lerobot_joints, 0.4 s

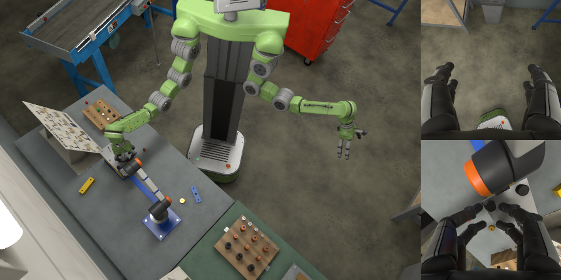R joints 24 22 37 53 122 146 155, 555 -409 140, -1 1 -100, 53 -85 -1, 27, tips 19 -21 146, 18 22 146, -18 17 145, -18 -17 145. L joints 70 -8 82 47 36 -111 121, 269 719 261, 17 47 -87, 91 -42 -5, 126, tips 18 74 147, 18 -74 147, -18 -74 147, -18 74 147. Torso joints 744. Base. Camera 1137 137 1505, -50 -9 -86, -23 97 4
{"right_j1.pos": 24.3, "right_j2.pos": 21.6, "right_j3.pos": 36.8, "right_j4.pos": 52.9, "right_j5.pos": 121.7, "right_j6.pos": 146.1, "right_j7.pos": 154.9, "right_grip.pos": 21, "right_thumb_x.pos": 18.6, "right_thumb_y.pos": -21.4, "right_thumb_z.pos": 146.5, "right_index_x.pos": 18.4, "right_index_y.pos": 21.6, "right_index_z.pos": 146.4, "right_middle_x.pos": -18.4, "right_middle_y.pos": 16.8, "right_middle_z.pos": 144.8, "right_ring_x.pos": -18.4, "right_ring_y.pos": -16.6, "right_ring_z.pos": 145.1, "left_j1.pos": 70.2, "left_j2.pos": -7.9, "left_j3.pos": 81.8, "left_j4.pos": 47.5, "left_j5.pos": 36.2, "left_j6.pos": -111.4, "left_j7.pos": 120.6, "left_grip.pos": 100, "left_thumb_x.pos": 18.4, "left_thumb_y.pos": 74.0, "left_thumb_z.pos": 146.6, "left_index_x.pos": 18.4, "left_index_y.pos": -74.0, "left_index_z.pos": 146.6, "left_middle_x.pos": -18.4, "left_middle_y.pos": -74.0, "left_middle_z.pos": 146.6, "left_ring_x.pos": -18.4, "left_ring_y.pos": 74.0, "left_ring_z.pos": 146.6, "t1.pos": 743.8, "forward.pos": 0.0, "left.pos": 0.0, "turn_left.pos": 0.0}

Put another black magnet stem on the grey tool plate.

{"right_j1.pos": 27.4, "right_j2.pos": 16.6, "right_j3.pos": 55.6, "right_j4.pos": 44.3, "right_j5.pos": 109.4, "right_j6.pos": 160.3, "right_j7.pos": 139.6, "right_grip.pos": 22, "right_thumb_x.pos": 18.6, "right_thumb_y.pos": -22.2, "right_thumb_z.pos": 146.5, "right_index_x.pos": 18.4, "right_index_y.pos": 21.9, "right_index_z.pos": 146.3, "right_middle_x.pos": -18.4, "right_middle_y.pos": 21.2, "right_middle_z.pos": 146.5, "right_ring_x.pos": -18.4, "right_ring_y.pos": -21.5, "right_ring_z.pos": 146.2, "left_j1.pos": 70.2, "left_j2.pos": -7.9, "left_j3.pos": 81.8, "left_j4.pos": 47.5, "left_j5.pos": 36.2, "left_j6.pos": -111.4, "left_j7.pos": 120.6, "left_grip.pos": 100, "left_thumb_x.pos": 18.4, "left_thumb_y.pos": 74.0, "left_thumb_z.pos": 146.6, "left_index_x.pos": 18.4, "left_index_y.pos": -74.1, "left_index_z.pos": 146.5, "left_middle_x.pos": -18.4, "left_middle_y.pos": -74.1, "left_middle_z.pos": 146.5, "left_ring_x.pos": -18.4, "left_ring_y.pos": 74.1, "left_ring_z.pos": 146.5, "t1.pos": 743.8, "forward.pos": 0.0, "left.pos": 0.0, "turn_left.pos": 0.0}
